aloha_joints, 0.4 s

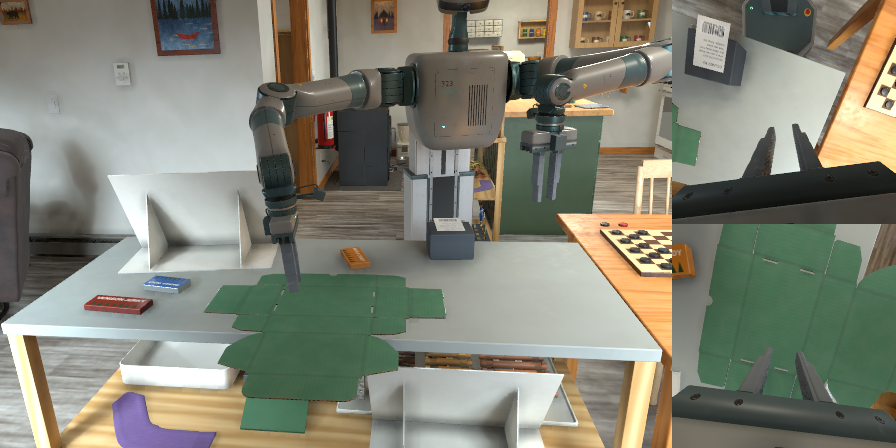R joints 91 57 -112 63 -74 70 -80, 657 -573 885, 2 9 -100, 99 -13 0, 43. L joints 100 25 -101 109 97 -81 94, 546 66 1013, -1 0 -100, -21 98 0, 31. Torso joints 743. Base. Camera 1792 -594 1401, -94 10 -32, 12 99 -4
[1.752, 0.439, -1.765, 1.904, 1.691, -1.411, 1.648, 0.25, 1.584, 1.002, -1.956, 1.101, -1.295, 1.219, -1.405, 0.34, 0.743, 0.000, 0.000, 0.000]

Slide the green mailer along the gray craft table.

[1.735, 0.407, -1.771, 1.904, 1.671, -1.393, 1.728, 0.12, 1.491, 0.948, -1.939, 0.945, -1.254, 1.177, -1.406, 0.34, 0.743, 0.000, 0.000, 0.000]
